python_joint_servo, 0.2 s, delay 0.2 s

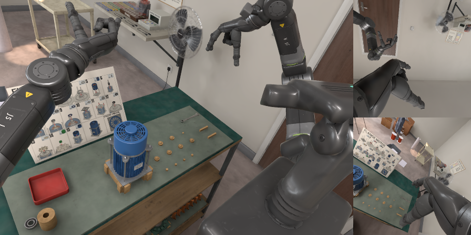R joints 116 51 -56 95 -96 115 -139, 412 -290 1370, 0 0 -100, 100 0 0, 96, tips 15 -12 123, 23 106 124, 6 106 125, -10 40 66, -21 39 60. L joints 107 48 -82 99 6 6 -27, 556 73 1468, 74 -33 58, 19 94 29, 72, tips 15 12 123, 15 -105 124, 6 -44 74, -10 -40 66, -21 -39 60. Torso joints 347. Base. Camera -4 337 1664, 52 -59 -62, -64 -75 17
right.servo_j([2.020, 0.896, -0.979, 1.666, -1.672, 2.007, -2.433])
right.gripper.move(0.096)
right.move_thumb(0.015, -0.012, 0.123)
right.move_index(0.023, 0.106, 0.124)
right.move_middle(0.006, 0.106, 0.125)
right.move_ring(-0.010, 0.040, 0.066)
right.move_little(-0.021, 0.039, 0.060)
left.servo_j([1.875, 0.840, -1.436, 1.725, 0.109, 0.104, -0.468])
left.gripper.move(0.072)
left.move_thumb(0.015, 0.012, 0.123)
left.move_index(0.015, -0.105, 0.124)
left.move_middle(0.006, -0.044, 0.074)
left.move_ring(-0.010, -0.040, 0.066)
left.move_little(-0.021, -0.039, 0.060)
torso.move(0.347)
base.move(0.000, 0.000, 0.000)

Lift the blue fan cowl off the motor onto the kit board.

right.move_middle(0.005, 0.106, 0.125)
right.move_ring(-0.010, 0.040, 0.067)
left.servo_j([1.789, 0.981, -1.448, 1.904, 0.590, -0.316, 0.004])
left.gripper.move(0.071)
left.move_index(0.015, -0.106, 0.124)
left.move_middle(0.007, -0.043, 0.074)
